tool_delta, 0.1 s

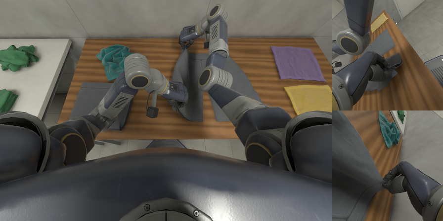R 114 520 614, 3 94 34, -100 0 9, 0, tips 17 38 125, 23 53 126, 5 52 126, -12 47 122, -27 49 109. L 42 453 198, 0 100 0, -100 0 -10, 0, tips 15 -44 124, 20 -60 125, 4 -58 126, -13 -53 121, -28 -55 110. Base. Head 0 69. Camera 1405, 0 93 36, 100 0 0

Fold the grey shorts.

R499497497500499499500t502533483i496481491m500490495r500500500l500500500 L501494493500500501499t504471484i500516494m500511495r500500500l500500500 B500500500 E500499
